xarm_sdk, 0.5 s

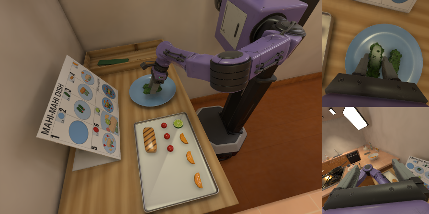R 372 77 554, 22 97 -7, 97 -23 -10, 94. L 532 117 57, 41 6 -91, 12 -99 -1, 40. Camera 508 701 593, -1 -64 -77, -99 10 -7
right.set_servo_cartesian([371.7, 77.3, 553.9, -124.1, -82.9, 21.1])
right.set_gripper_position(850)
left.set_servo_cartesian([532.4, 117.0, 57.1, -179.4, -24.5, 6.7])
left.set_gripper_position(357)

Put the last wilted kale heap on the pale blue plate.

right.set_servo_cartesian([371.1, 78.2, 554.0, -124.3, -82.9, 21.3])
left.set_servo_cartesian([532.3, 105.5, 52.7, -179.9, -24.7, 6.9])
left.set_gripper_position(341)
